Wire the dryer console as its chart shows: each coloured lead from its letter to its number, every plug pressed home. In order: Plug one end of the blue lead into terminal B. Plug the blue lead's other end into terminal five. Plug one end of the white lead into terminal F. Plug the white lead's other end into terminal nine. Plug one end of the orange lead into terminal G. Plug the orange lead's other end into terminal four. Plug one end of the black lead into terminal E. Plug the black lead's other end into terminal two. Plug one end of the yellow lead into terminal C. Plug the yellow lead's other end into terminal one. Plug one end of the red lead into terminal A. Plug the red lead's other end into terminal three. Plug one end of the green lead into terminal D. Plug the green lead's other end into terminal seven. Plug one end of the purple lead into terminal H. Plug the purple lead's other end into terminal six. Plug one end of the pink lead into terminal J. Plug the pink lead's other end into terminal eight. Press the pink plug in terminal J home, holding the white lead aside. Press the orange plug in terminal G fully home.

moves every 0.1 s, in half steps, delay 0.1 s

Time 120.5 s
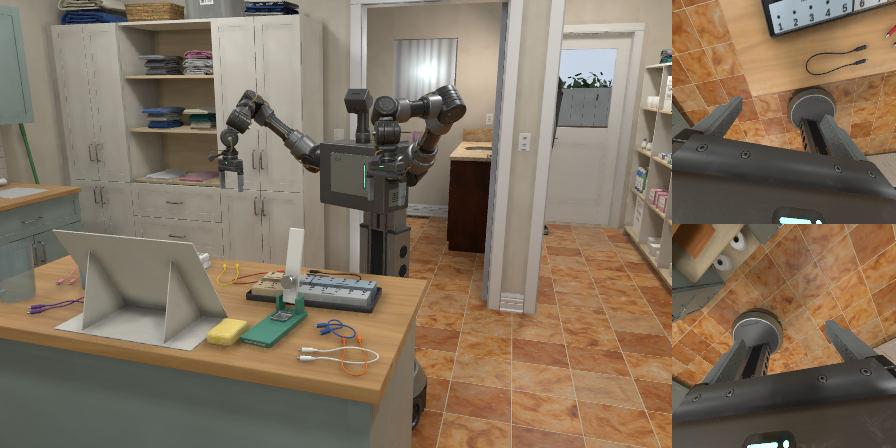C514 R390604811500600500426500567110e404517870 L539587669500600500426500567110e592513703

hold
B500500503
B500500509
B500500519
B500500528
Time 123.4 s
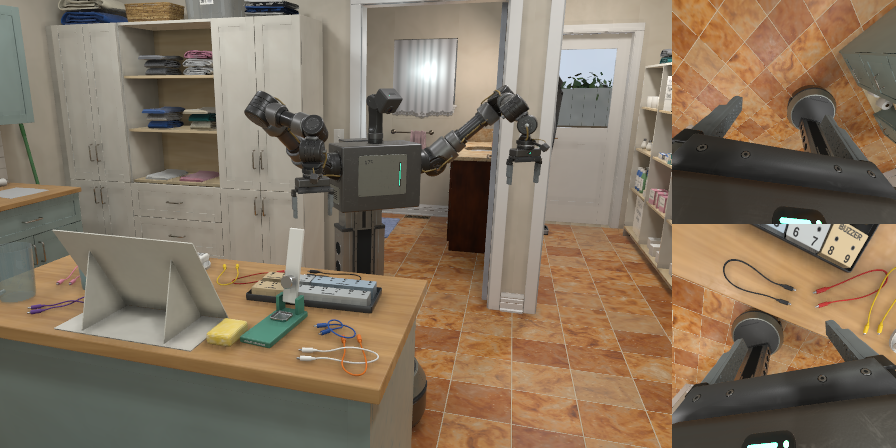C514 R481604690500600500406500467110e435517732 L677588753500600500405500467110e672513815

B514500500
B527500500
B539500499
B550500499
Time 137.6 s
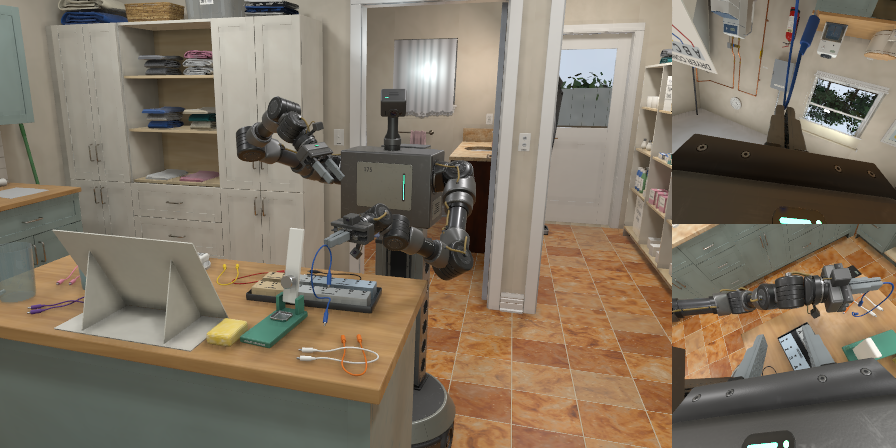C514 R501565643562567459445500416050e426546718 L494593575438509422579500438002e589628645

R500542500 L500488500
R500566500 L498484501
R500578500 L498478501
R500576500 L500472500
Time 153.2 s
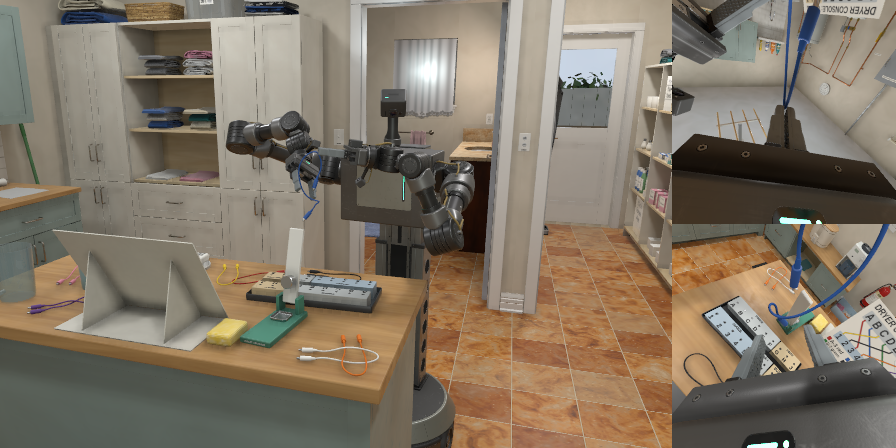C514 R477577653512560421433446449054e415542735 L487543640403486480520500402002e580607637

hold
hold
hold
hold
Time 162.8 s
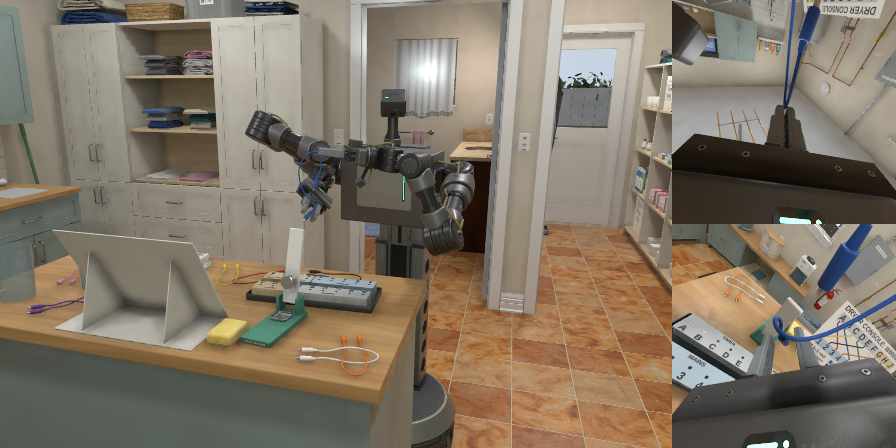C514 R479590637485537408432429482021e438532715 L487543640403486480520500402002e580607637

hold
hold
hold
R504502498501498497500 L504504498
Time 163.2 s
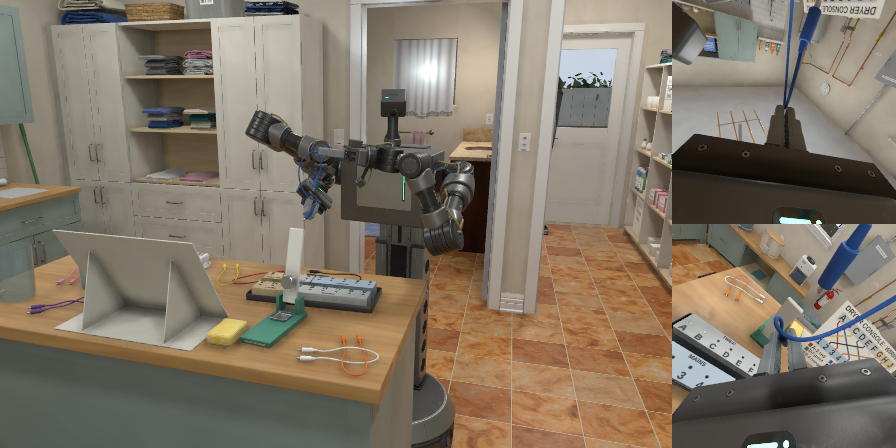C514 R479590637485537408432429482010e438532715 L487543640403486480520500402002e580607637

R508510494503494492500 L511514495
R522524486506488480500 L529534487500504500500
R538540477511480469500 L546556480500508500500e552564510
R551552467517474460500 L562578471500510500500e574586520
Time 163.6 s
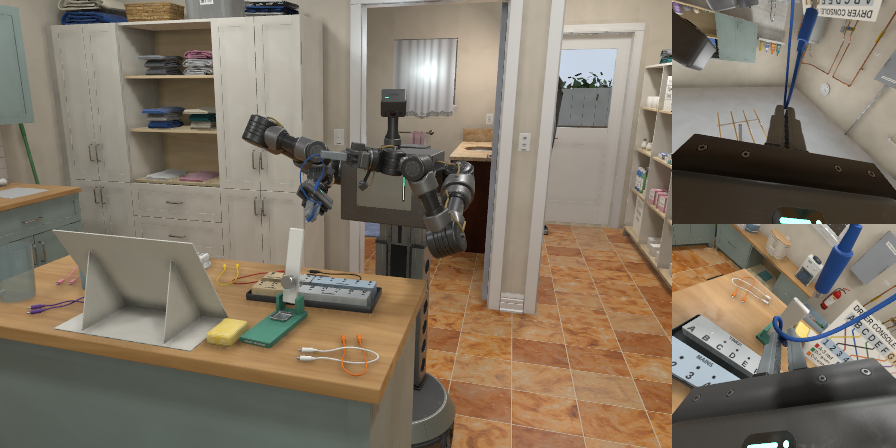C514 R481593636491540409428434477010e433537716 L490546639403486481519500402002e584610637

R560560463524468455500 L574594464498512501500
R566564460530466454500 L582600462498512501500
R566566462534468457500e493576484 L584604463501514502500
R564566466536474462500e517552469 L584602463501514502500
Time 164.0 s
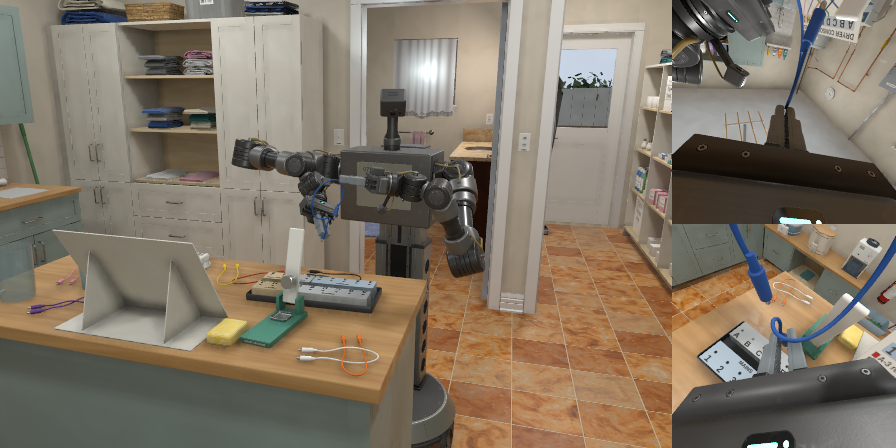C514 R493605628523553419420463453010e424557716 L504565633402486489512500401002e602628642

R560570467536478471500 L584602461500514500500
R552572469529484481500 L582600462500514500500
R541574469519488488500 L578600464500512500500
R528572475508494494500 L569586468500510500500
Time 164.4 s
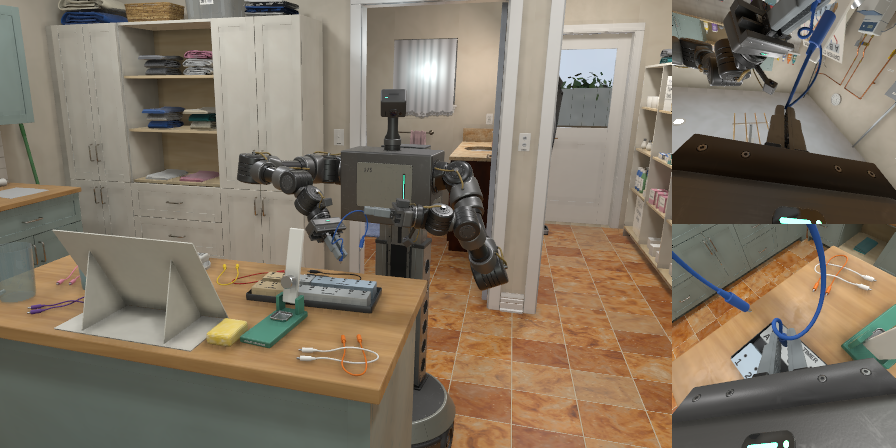C514 R505620621547564438424493435010e429567708 L522586625401486498502500400002e623641653

R520568480504498498500 L557570475500510500500e549510527
R512554488 L535544485
R504540494 L516524493
R501522497
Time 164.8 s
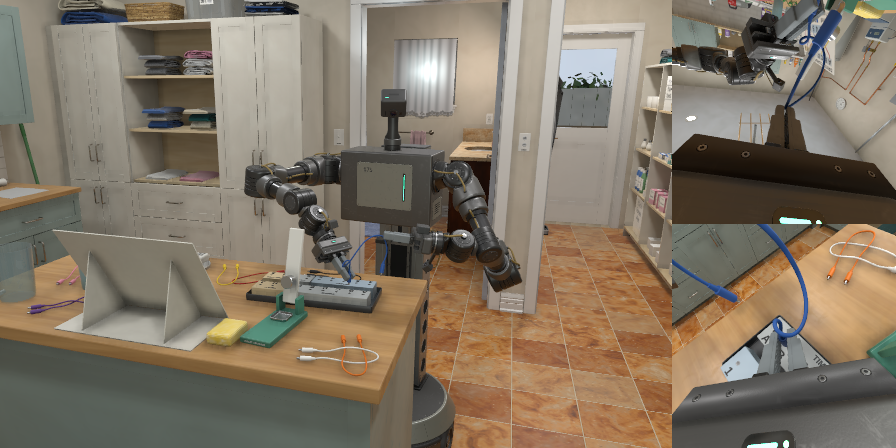C514 R510634617550565443426498433010e435577703 L534601620401485505495500400002e634644659

R500510500
hold
L500500500500502500500
hold
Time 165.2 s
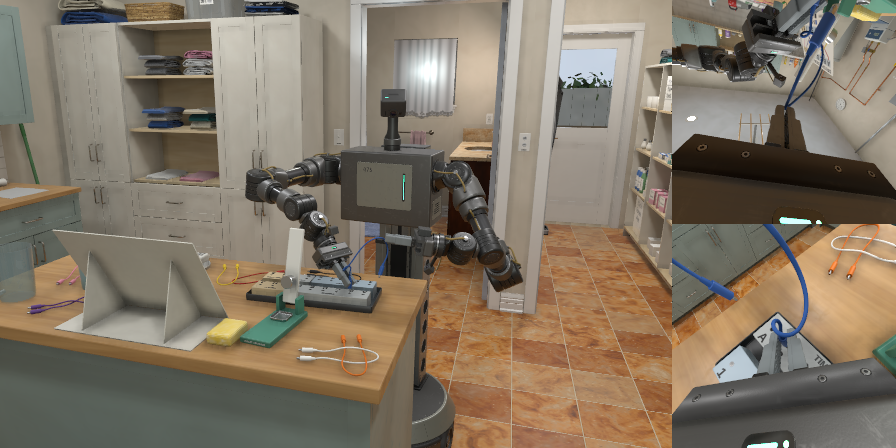C514 R510637616550565443426498433010e435579702 L535602619401486505495500400002e635644659

hold
hold
hold
hold
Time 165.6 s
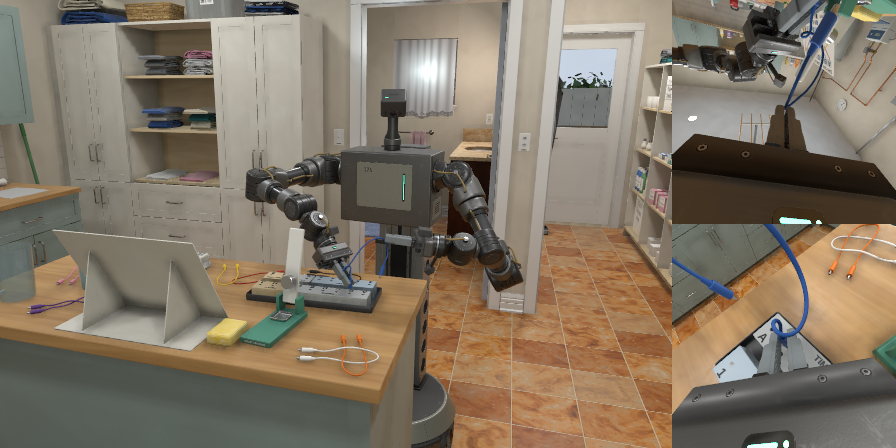C514 R510637616550565443426498433010e435579702 L535602619401486506494500400002e635644659

L499498503
hold
hold
L500500500
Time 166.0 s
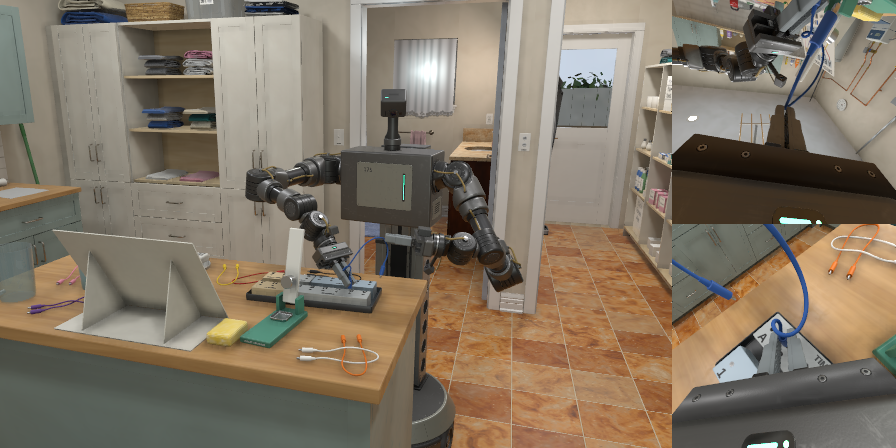C514 R510637616550565443426498433010e435579702 L535602619401486506494500400002e635644659

hold
hold
hold
hold
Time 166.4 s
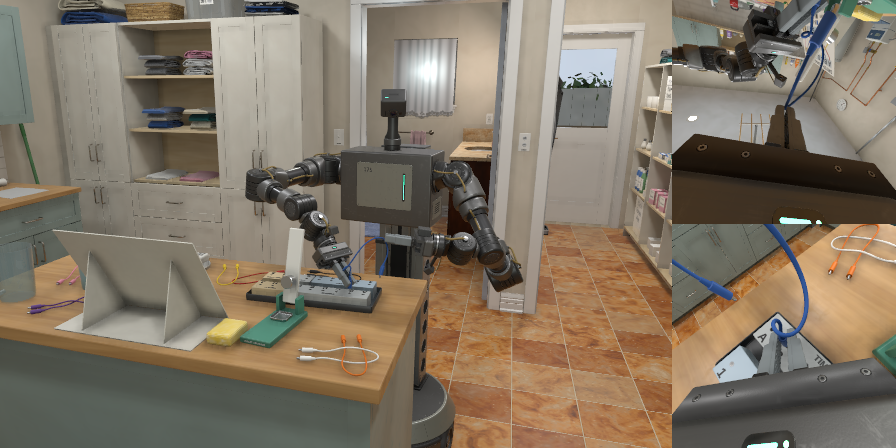C514 R510637616550565443426498433010e435579702 L535602619401486506494500400002e635644659

R501504502
R501510502
R500518500
R500520500e502508499
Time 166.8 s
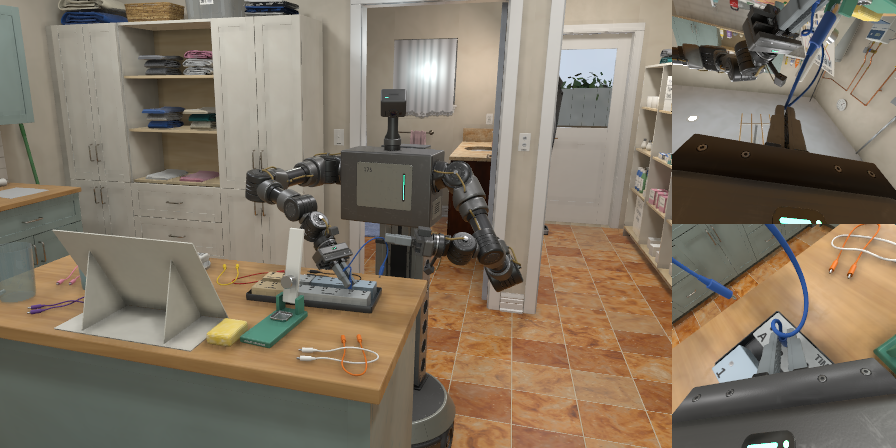C514 R511638616550565443426498433010e435580702 L535602619401486506494500400002e635644659

R501526502e502510499
R503532501
R502530499
R502522499
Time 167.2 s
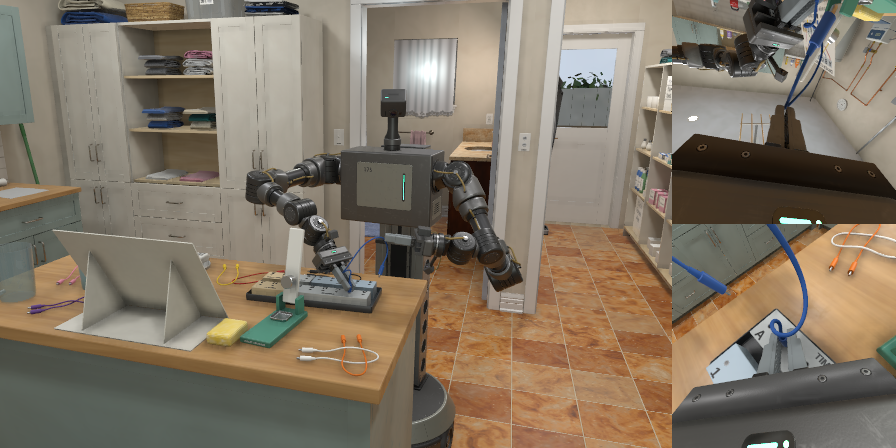C514 R510640616550564441425497433010e435582703 L535602620401486506494500400002e635644659

R500512500
R500504500
R502502499
hold
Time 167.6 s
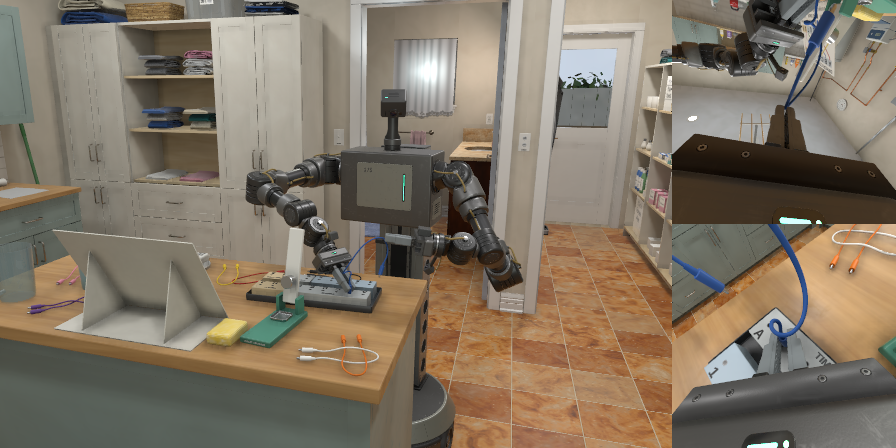C514 R510641616550564442426498433010e435582702 L535602620401486506494500400002e635644659

hold
hold
hold
hold
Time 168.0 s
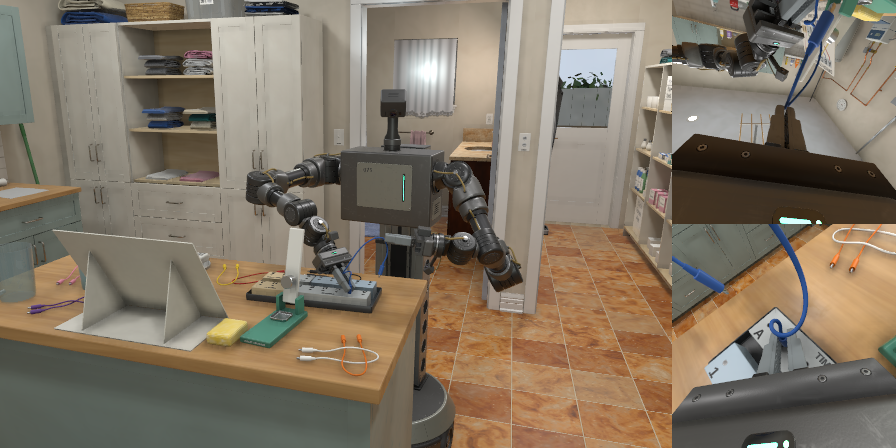C514 R510641616550565443426498433010e436581702 L534602620401486506494500400002e635644659

hold
hold
hold
hold
